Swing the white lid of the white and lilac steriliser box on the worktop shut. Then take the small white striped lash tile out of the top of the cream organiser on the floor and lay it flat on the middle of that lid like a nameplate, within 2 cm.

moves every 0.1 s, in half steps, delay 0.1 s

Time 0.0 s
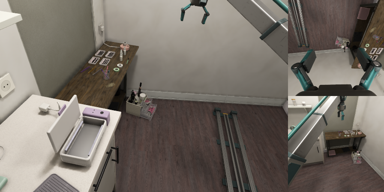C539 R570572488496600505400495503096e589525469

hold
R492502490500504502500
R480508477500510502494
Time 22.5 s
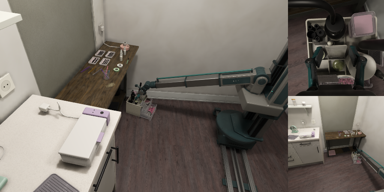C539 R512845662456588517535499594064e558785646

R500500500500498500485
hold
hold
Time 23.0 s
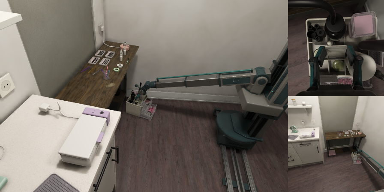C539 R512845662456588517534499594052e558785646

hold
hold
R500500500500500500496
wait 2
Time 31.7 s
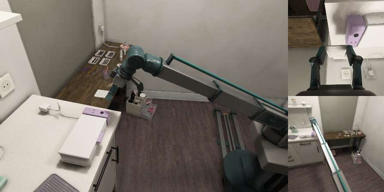C539 R477637414454588507484500401052e526597413

B499554499
B500549499
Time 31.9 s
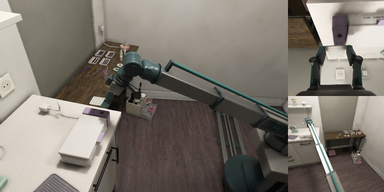C539 R475638401454588508484500401052e524597401

B500545500
B499539500
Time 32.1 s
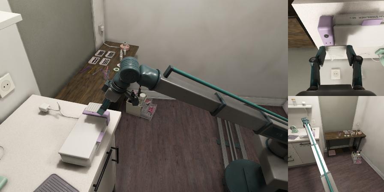C539 R473637391454588508483500401052e522597390

B499534500
B500527500
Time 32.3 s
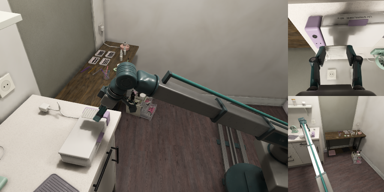C539 R471637382454588508483500401052e520597381

B500521500
B499515500
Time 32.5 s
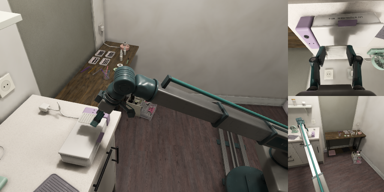C539 R470637376454588508483500401052e519597375

B500509499
hold
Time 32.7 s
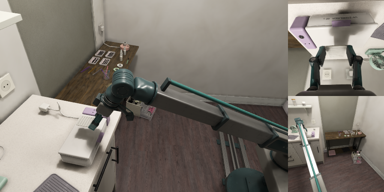C539 R470637373454588508483500401052e519597372

hold
hold
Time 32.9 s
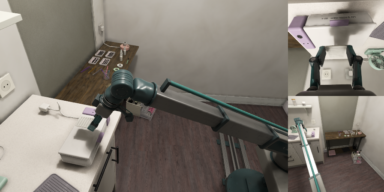C539 R469638372454588508483500401052e518597371

hold
hold
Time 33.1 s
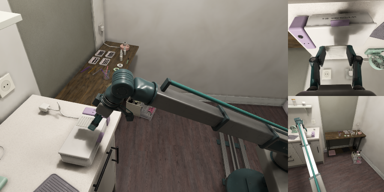C539 R470637373454588508483500401052e518597372

hold
R493514496
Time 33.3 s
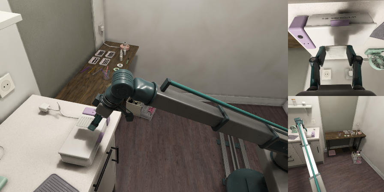C539 R469637372454588508483500401052e518597372

R487530493
R480548488500498500500
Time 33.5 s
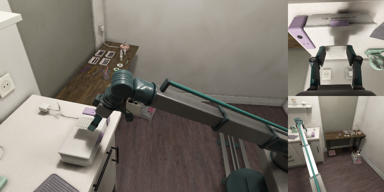C539 R469638372454588508483500401052e518598371

R477556485
R480552488
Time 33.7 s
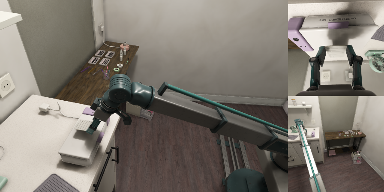C539 R467642371454588507484500401052e517601371

R486546491500498498500
R495532497
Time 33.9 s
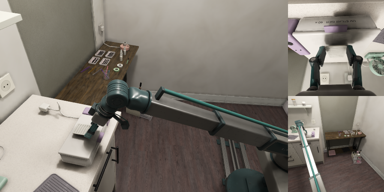C539 R465647370454588507484500401052e515605370

R498524498
hold
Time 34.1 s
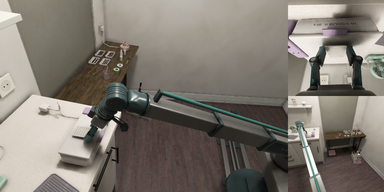C539 R465650370454589507485500401052e514608369

hold
R500502500
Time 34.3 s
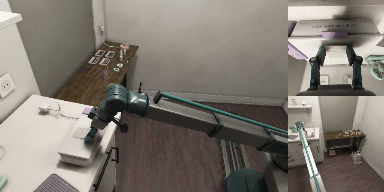C539 R465651370454589507485500401052e514609369

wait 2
R500500500500500500520
hold
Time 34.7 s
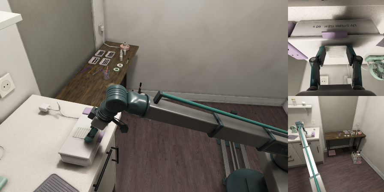C539 R465651370454589507485500401052e514610369

hold
hold
